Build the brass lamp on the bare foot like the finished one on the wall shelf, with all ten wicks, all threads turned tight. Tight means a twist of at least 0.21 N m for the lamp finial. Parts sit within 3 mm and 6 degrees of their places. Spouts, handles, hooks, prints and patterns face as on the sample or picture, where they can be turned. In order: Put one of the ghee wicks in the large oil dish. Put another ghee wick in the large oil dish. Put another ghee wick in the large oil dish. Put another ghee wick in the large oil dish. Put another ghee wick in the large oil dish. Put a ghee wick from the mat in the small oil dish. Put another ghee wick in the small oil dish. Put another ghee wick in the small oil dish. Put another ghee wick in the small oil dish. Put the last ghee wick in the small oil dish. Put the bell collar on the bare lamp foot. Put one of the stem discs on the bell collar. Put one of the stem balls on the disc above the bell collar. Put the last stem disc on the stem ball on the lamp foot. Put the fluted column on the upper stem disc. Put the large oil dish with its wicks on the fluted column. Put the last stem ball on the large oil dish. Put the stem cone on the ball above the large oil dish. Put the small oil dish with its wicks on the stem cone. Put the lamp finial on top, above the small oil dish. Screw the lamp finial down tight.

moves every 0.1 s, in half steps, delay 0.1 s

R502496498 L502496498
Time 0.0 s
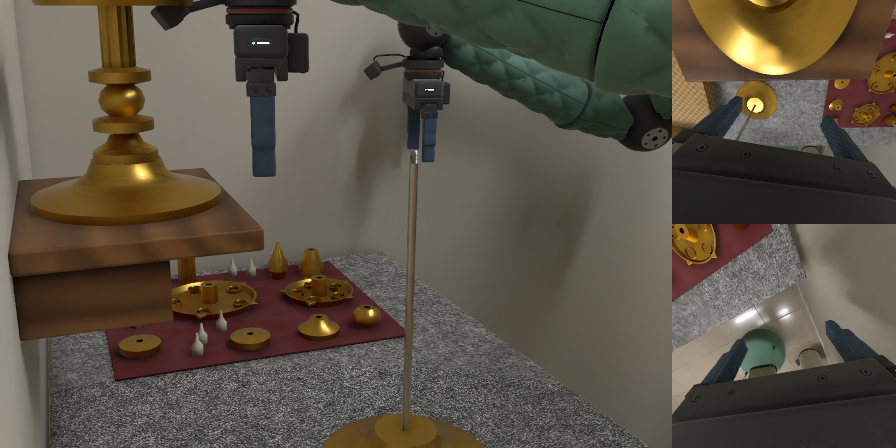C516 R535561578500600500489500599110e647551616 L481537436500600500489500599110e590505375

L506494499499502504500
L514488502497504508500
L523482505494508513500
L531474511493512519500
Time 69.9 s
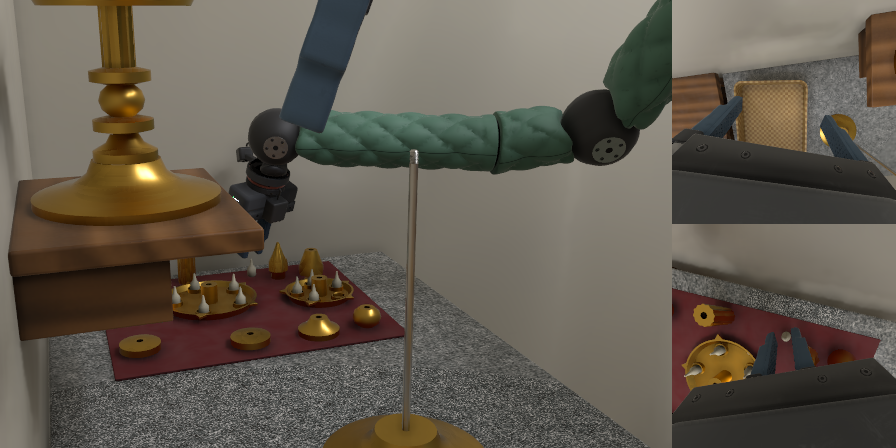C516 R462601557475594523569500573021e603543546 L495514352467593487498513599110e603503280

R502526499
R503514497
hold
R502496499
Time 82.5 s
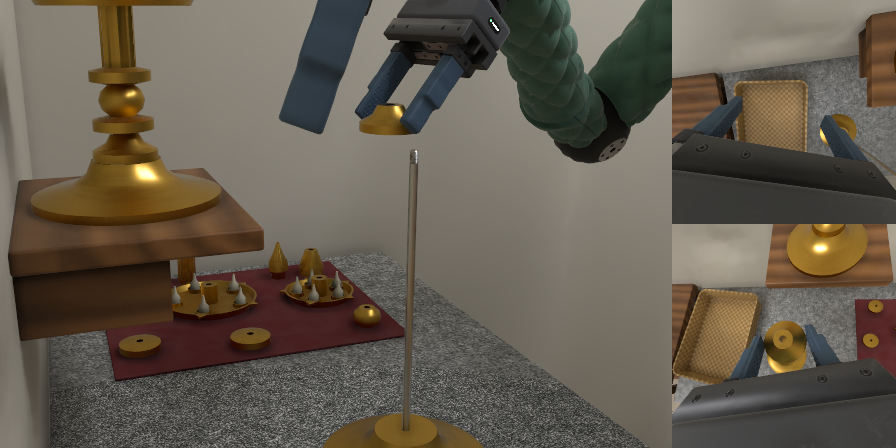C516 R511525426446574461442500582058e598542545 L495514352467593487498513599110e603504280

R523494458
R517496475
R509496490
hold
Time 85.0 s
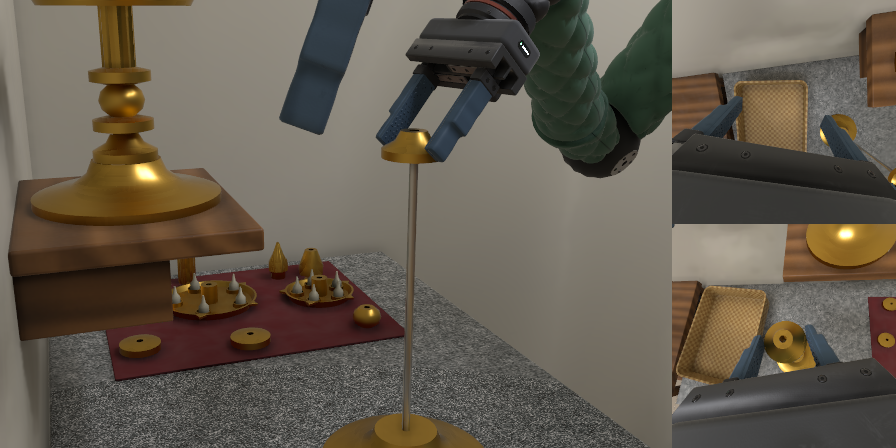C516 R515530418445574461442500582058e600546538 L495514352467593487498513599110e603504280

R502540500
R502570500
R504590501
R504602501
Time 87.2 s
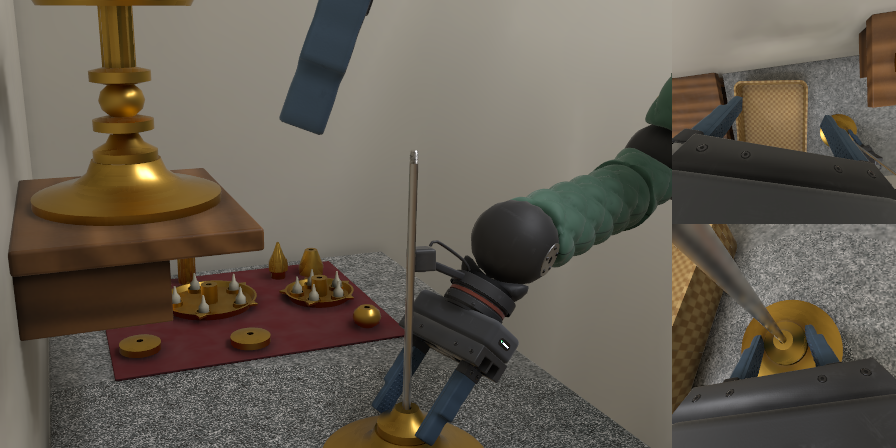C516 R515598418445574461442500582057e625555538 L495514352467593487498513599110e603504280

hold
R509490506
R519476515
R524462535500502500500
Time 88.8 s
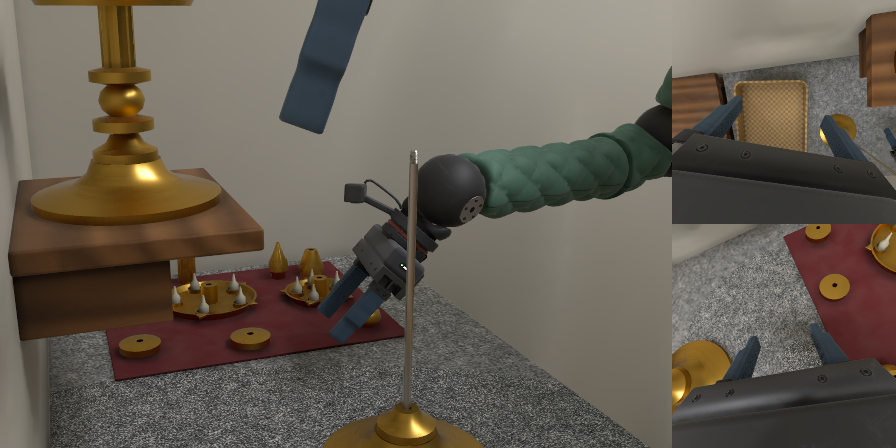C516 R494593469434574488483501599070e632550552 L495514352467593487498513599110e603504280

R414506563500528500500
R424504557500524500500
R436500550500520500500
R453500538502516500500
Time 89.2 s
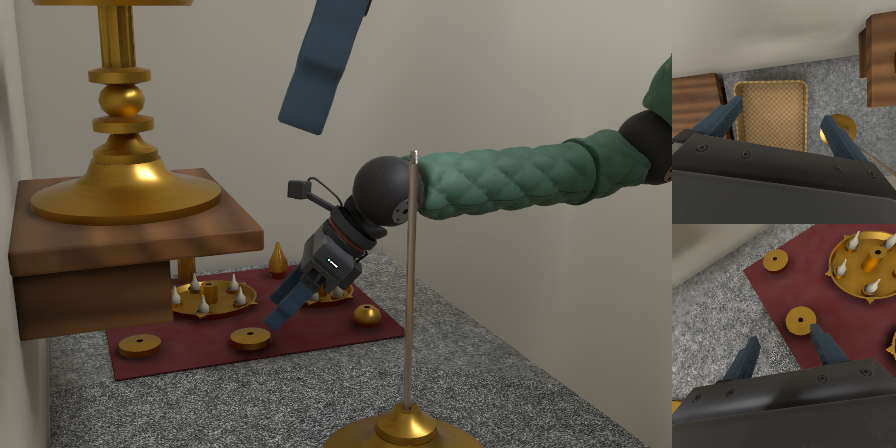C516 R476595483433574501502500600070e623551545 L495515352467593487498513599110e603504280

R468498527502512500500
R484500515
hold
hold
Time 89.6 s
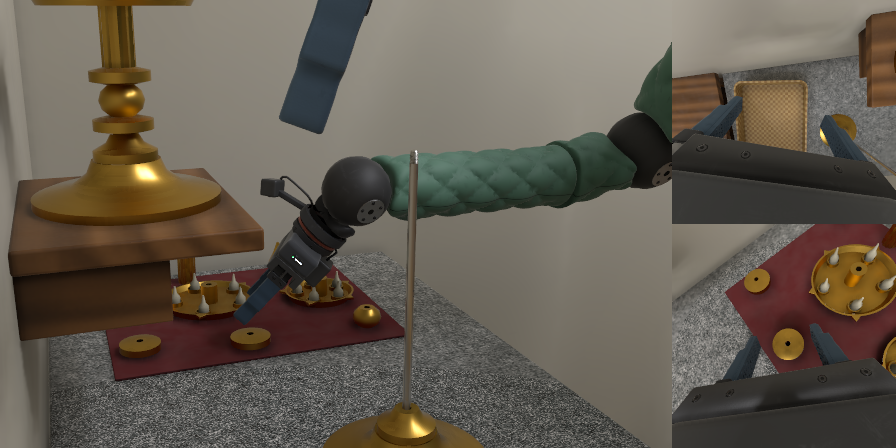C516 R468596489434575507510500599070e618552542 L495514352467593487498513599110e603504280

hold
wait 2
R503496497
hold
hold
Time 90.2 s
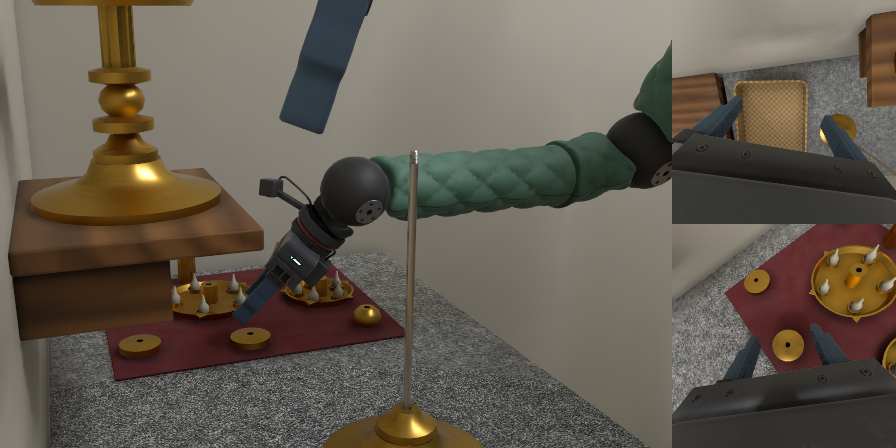C516 R468596489434575507510500599070e618552542 L495514352467593487498513599110e603504280

hold
R502512500500500502497
R500530500e491502487
R502540499e490504483
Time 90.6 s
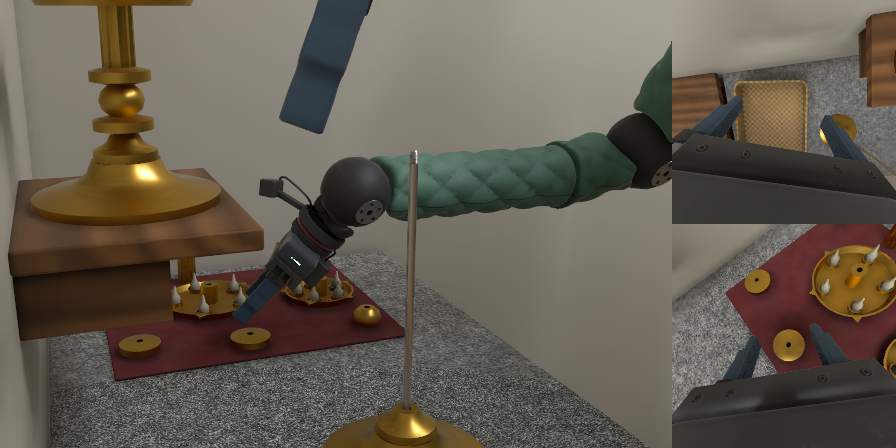C516 R468597489433574507510500599070e618552541 L495514352467593487498513599110e603504280

R500538498e488506481
R502534499e490506481
R502522500
R502508500
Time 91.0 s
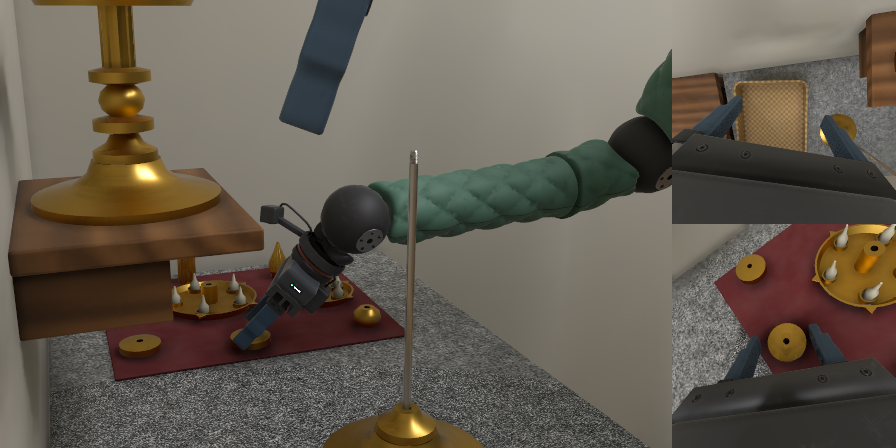C516 R468606488433574507510500599067e619553539 L495515352467593487498513599110e603504280

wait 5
R502496500
hold
hold
hold
R502496500500500500460
R502496500500500500460
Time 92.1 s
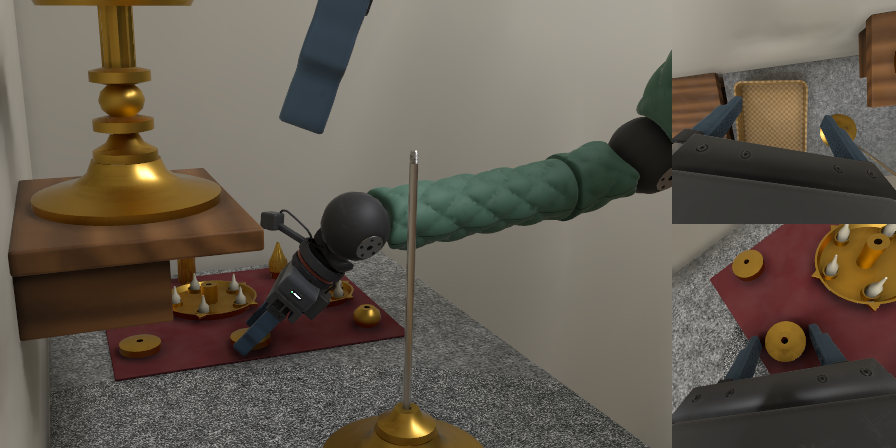C516 R468607488433574507510500599067e619553539 L495514352467593487498513599110e603503280

R500496500500500500460
R500496498500500500460
R502498499500500500490
R502496499500500500490
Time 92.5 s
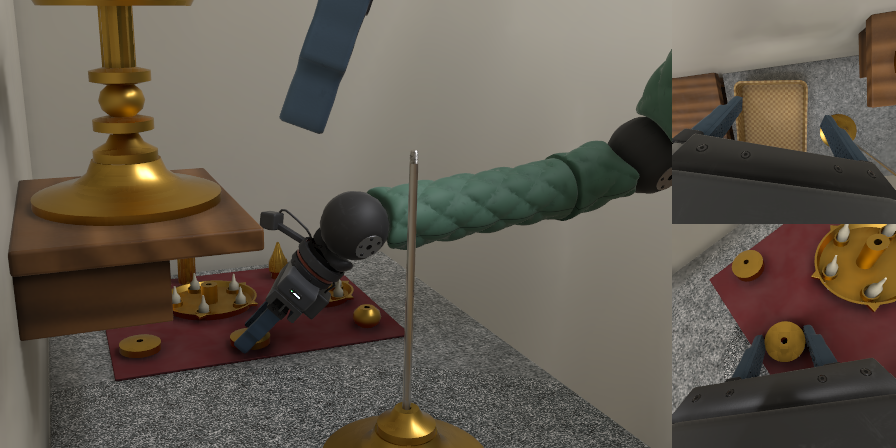C516 R468607489433574507510500599054e619553539 L495514352467593487498513599110e603503280

R505486497500500500490
R506466493500498500500
R513438483500494500500
R523414467500488500500
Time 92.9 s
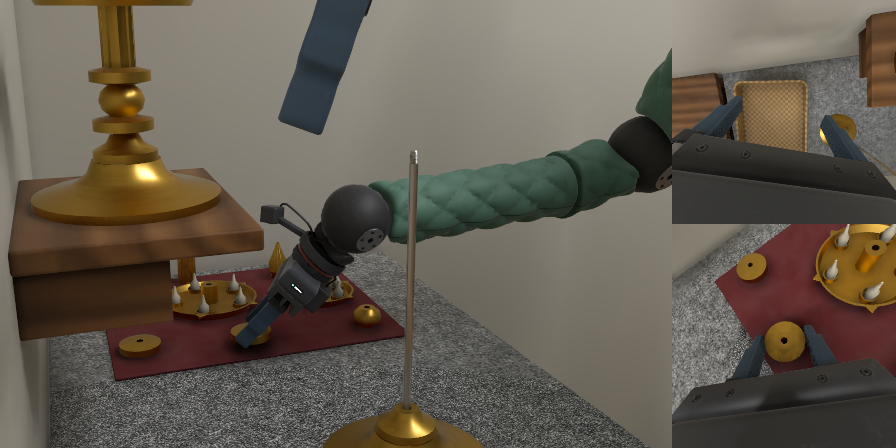C516 R469603488433574506509500600054e619553540 L495514352467593487498513599110e603503280

R533404451500482500500
R538404441500478502500e486482530
R540404438500476502500
R543404435500474500500
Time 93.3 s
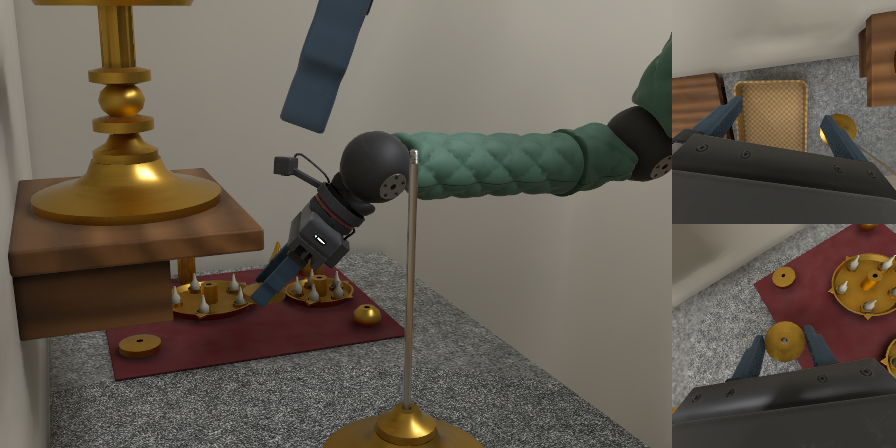C516 R475585478433574498496500600054e619550546 L495514352467593487498513599110e603503280

R541404434500474500500
R542404432500474500500
R543404435500476500500
R543404435498476500500
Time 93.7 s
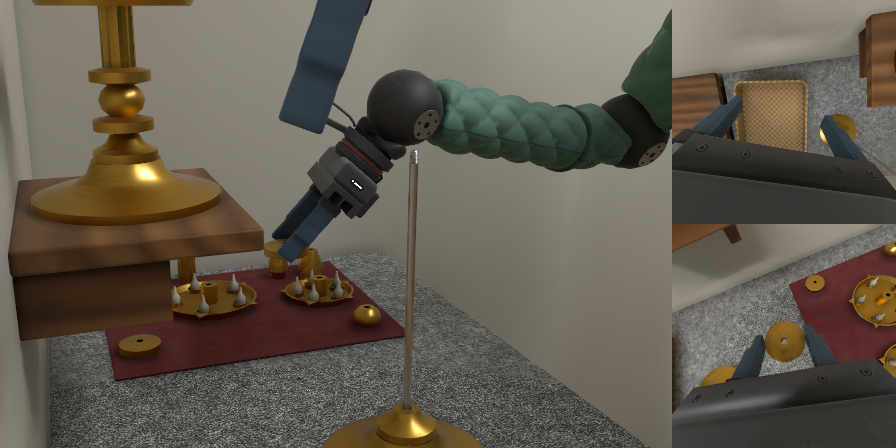C516 R483566465435574486479500598054e616546552 L495514352467593487498513599110e603504280

R546402433498474500500e457478508
R543404437500474500500
R545402435500474500500
R543406435500476500500
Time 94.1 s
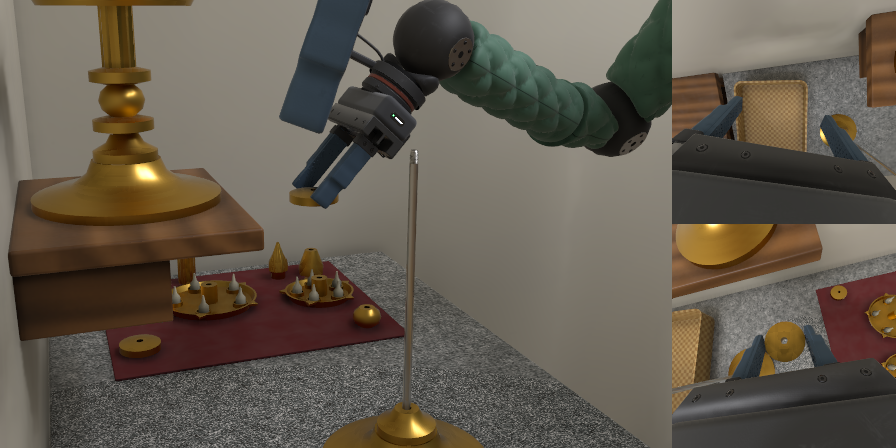C516 R492547452438574475462500592054e610541555 L495514352467593487498513599110e603503280

R546406433500476500500
R546410431500476500500
R552424424500480500500
R556444417500484500500
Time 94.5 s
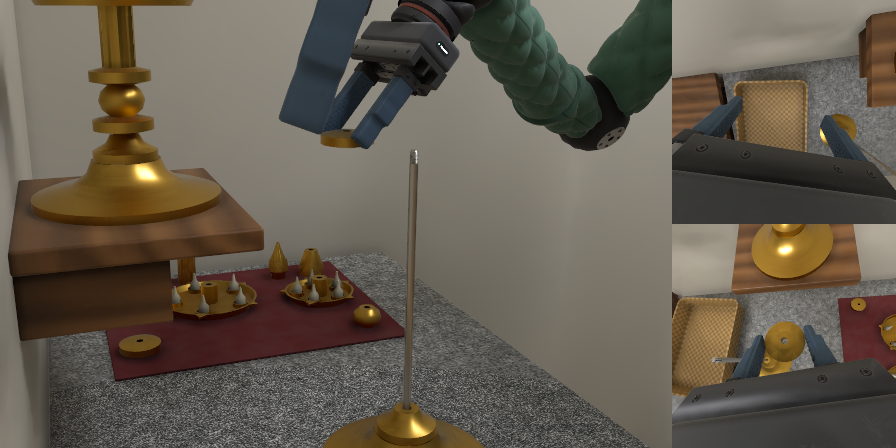C516 R501529438443575465447500585054e601539552 L495514352467593487498513599110e603503280

R558468416
R552488426498496501500
R541500442
R531500460
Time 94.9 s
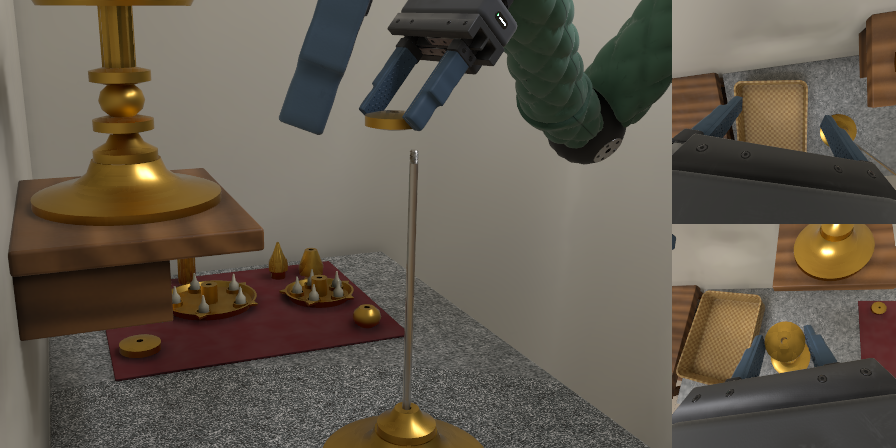C516 R512524422445574461442500582054e595542542 L495514352467593487498513599110e603503280

R518498480
hold
hold
hold
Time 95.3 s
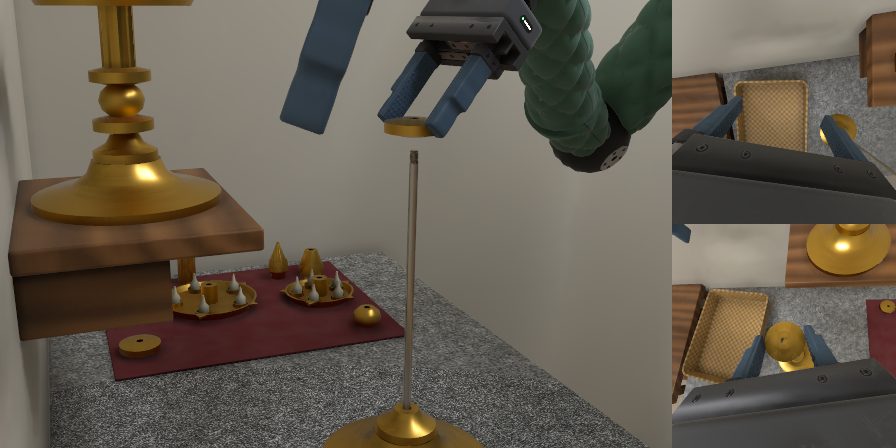C516 R515524418445574461442500582054e596544537 L495514352467593487498513599110e603503280

hold
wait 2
R504498501
hold
hold
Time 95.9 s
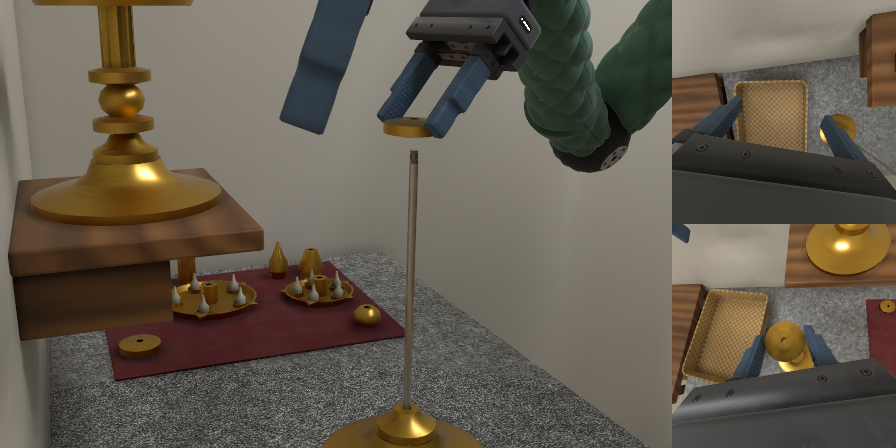C516 R515525418445574461442500582054e596544538 L495514352467593487498513599110e603503280

hold
R502498500
R502502500
R501506502502500500500
R503508503
R504508501
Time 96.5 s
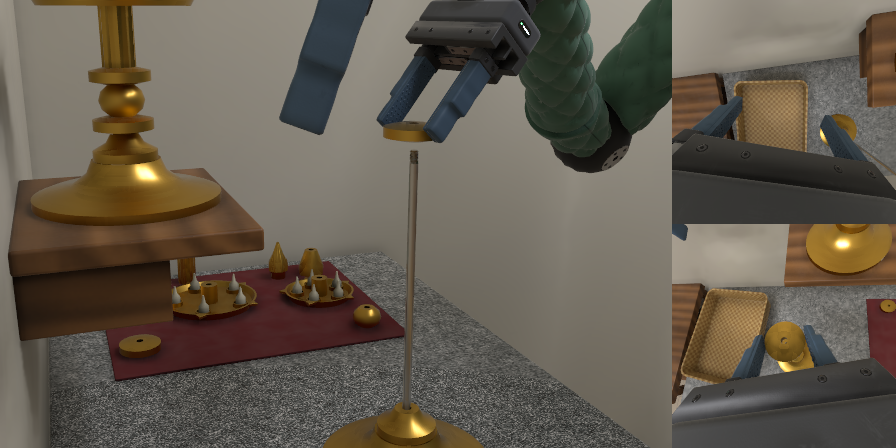C516 R515526418445574461442500582054e596544538 L495514352467593487498513599110e603504280

R504508501
R502506500
R502506500
R502506500
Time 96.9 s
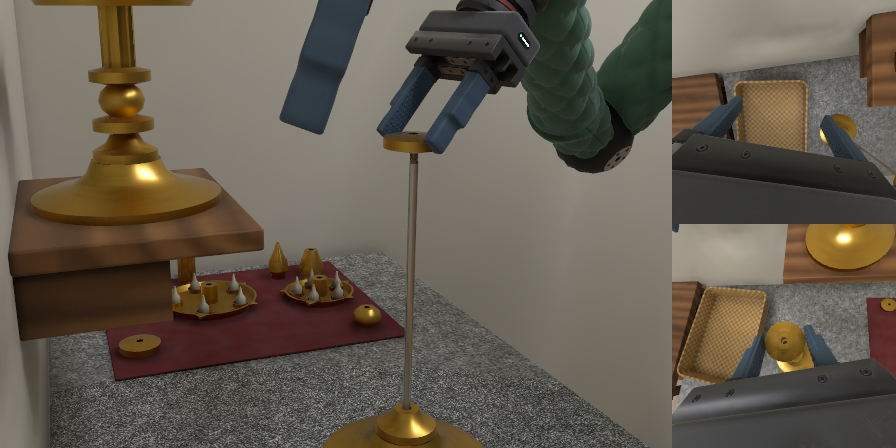C516 R515528418445574462442500582054e597545538 L495514352467593487498513599110e603503280

R502504500
hold
hold
R502514500
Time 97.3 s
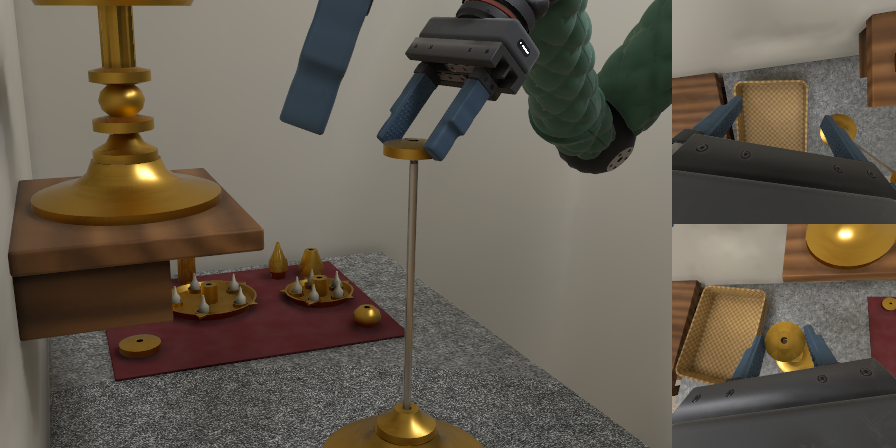C516 R515529418445575462442500582054e598545539 L495514352467593487498513599110e603504280

R502536500
R502562500
R502582500
R502596500
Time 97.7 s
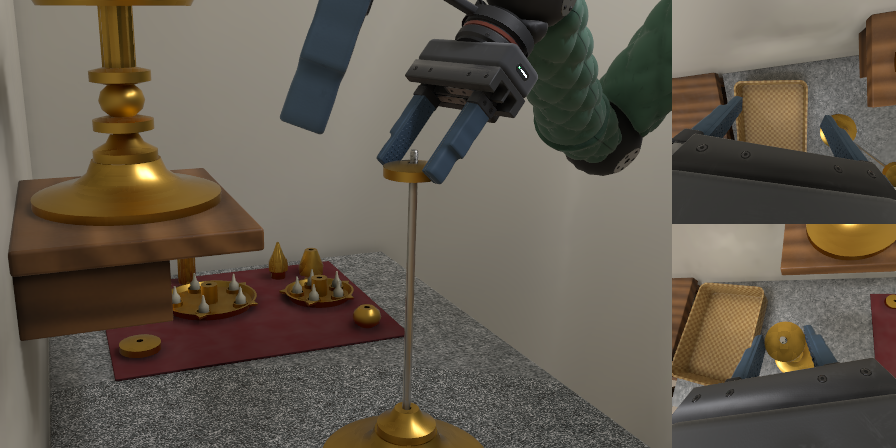C516 R515537418445574462442500582054e602546540 L495514352467593487498513599110e603503280

R502600500
R502600500
R504600501
R504602501
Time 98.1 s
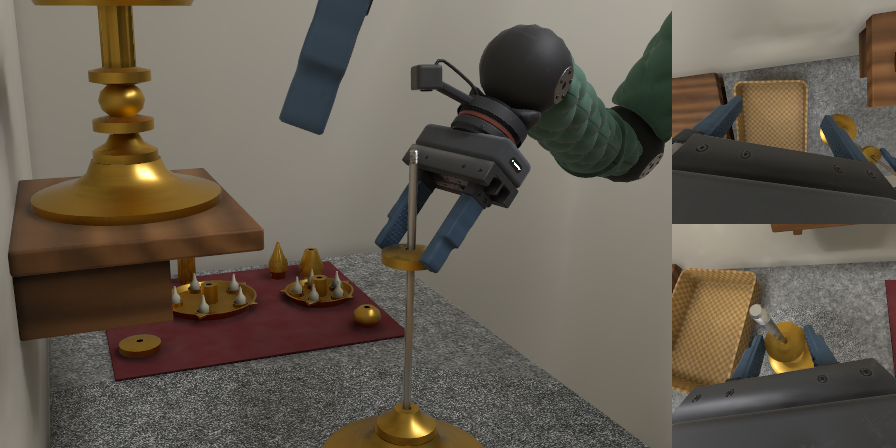C516 R515558418445574462442500582054e611549542 L495514352467593487498513599110e603504280

R504598501e521510497
R504590501
R503580503
R504562501
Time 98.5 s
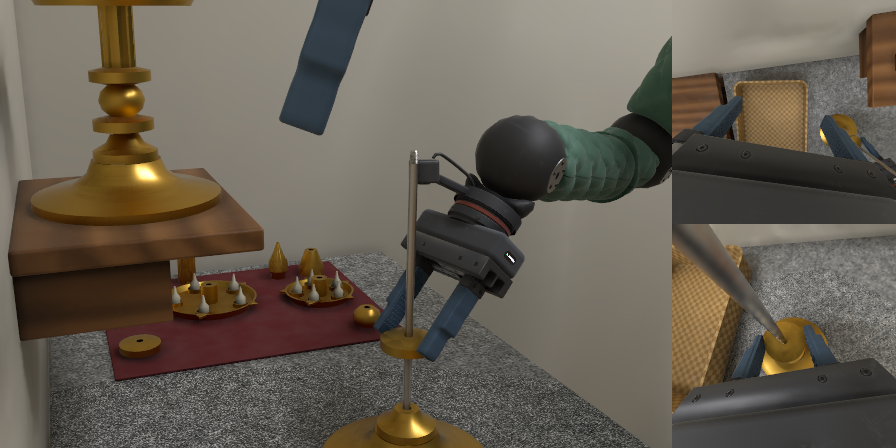C516 R515579418445574462442500582054e618552542 L495515352467593487498513599110e603504280

R504548501
R502532500
R502520500
R502508500
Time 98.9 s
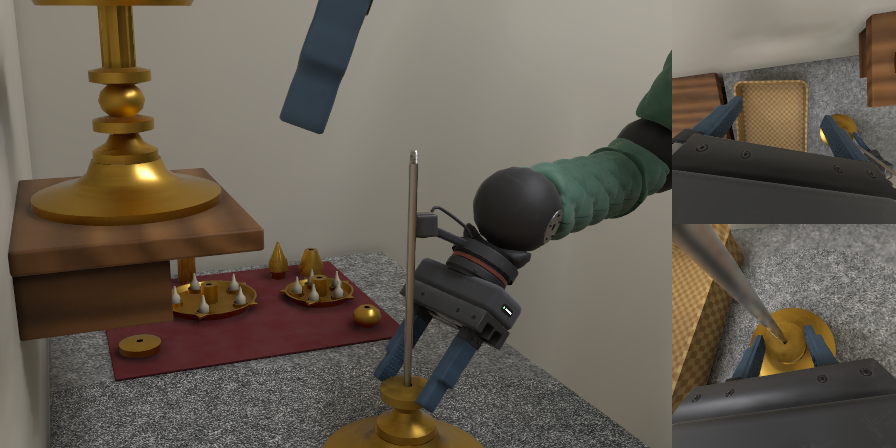C516 R515591418445574462442500582054e621553540 L495514352467593487498513599110e603504280

hold
hold
R502496500500500500512
hold
hold
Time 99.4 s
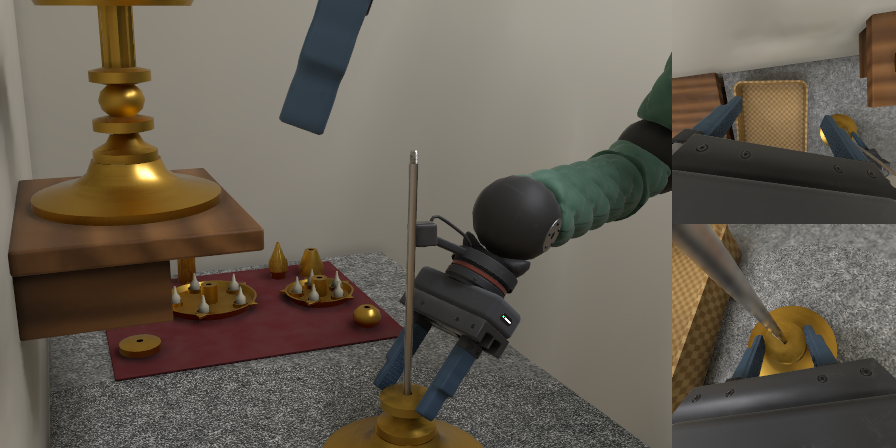C516 R515592418445575462442500582054e622554540 L495514352467593487498513599110e603504280

hold
R503496503
R514482510
R526466519
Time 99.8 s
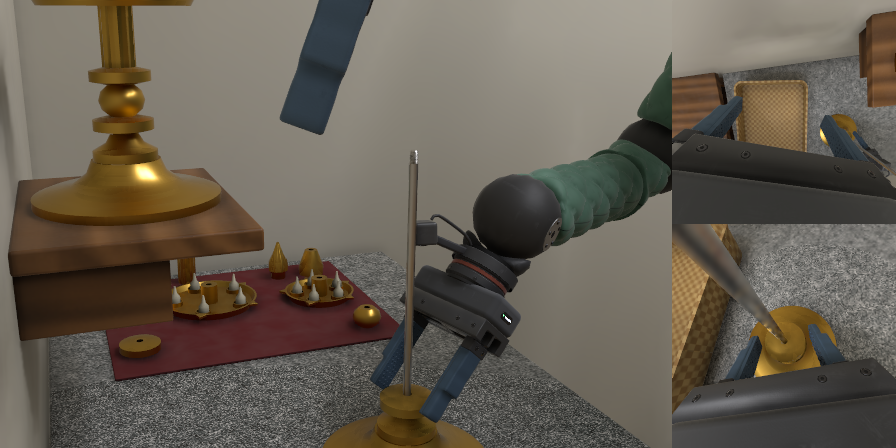C516 R515592419445575462442500582066e622553540 L495514352467593487498513599110e603504280

R539446533
R547436549500504500500
R535448575500514500500
R516474599500524500500
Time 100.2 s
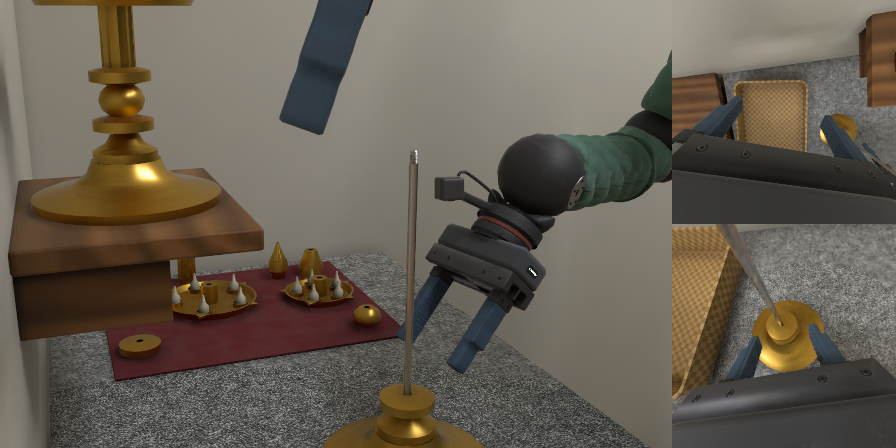C516 R523581427444574463444500583066e626551548 L495514352467593487498513599110e603504280

R493500608500530500500
R480518612500534500500e542488531
R472526612500534502500
R471526614500534502500
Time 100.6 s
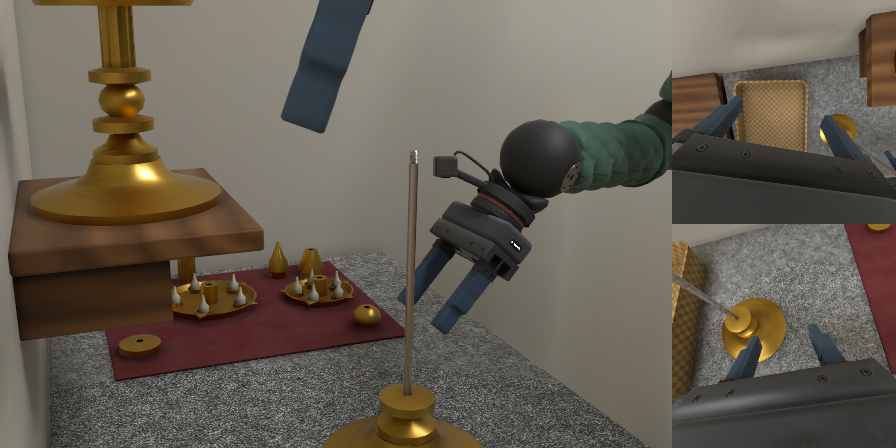C516 R521582449438575475463500593066e636547557 L495514352467593487498513599110e603504280

R476526610500534500500
R475526613502536500500
R476524610502536500500
R476524611502536500500e521502497
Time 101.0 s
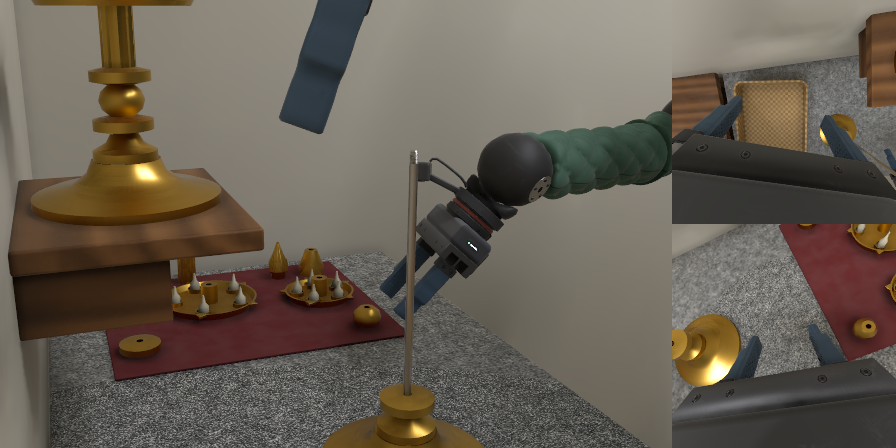C516 R515588472434574491487500599066e646546561 L495514352467593487498513599110e603504280

R478526612500534500500e517502498
R477524606500532500500e514504493
R484520589500528500500e509508488
R485514577502526500500e503508488
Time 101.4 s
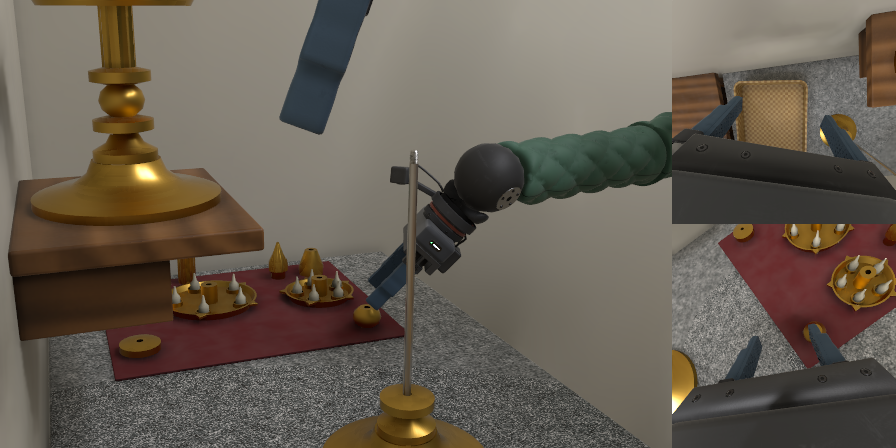C516 R510593495434575506510500599066e652546561 L495514352467593487498513599110e603504280

R491510553502518500500
R494506532502512500500
R499502514
R501498504
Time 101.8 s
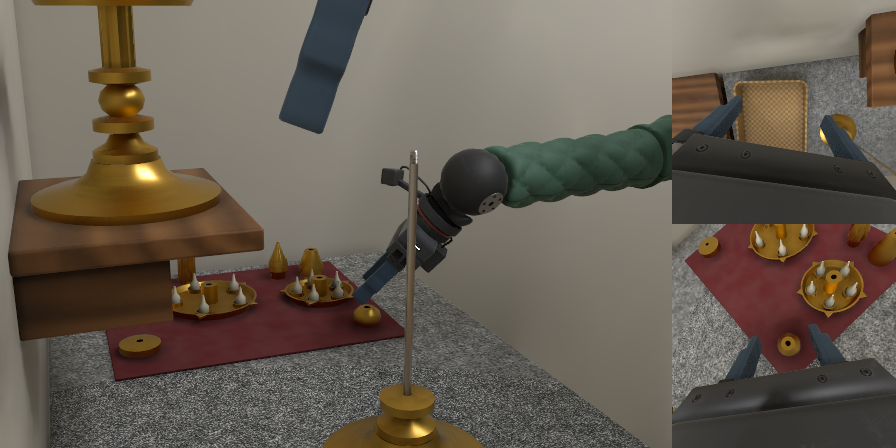C516 R508596505435574515522500598066e653547560 L495514352467593487498513599110e603503280

hold
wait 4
R503496497
hold
hold
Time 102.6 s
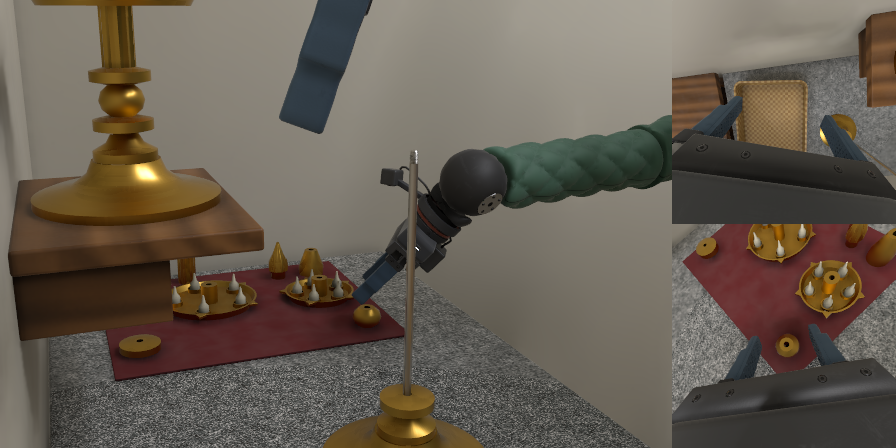C516 R508596505435574515522500598066e654547560 L495514352467593487498513599110e603503280

hold
R502512499500500500489
R502530499
R502540499
R500538498500500502500
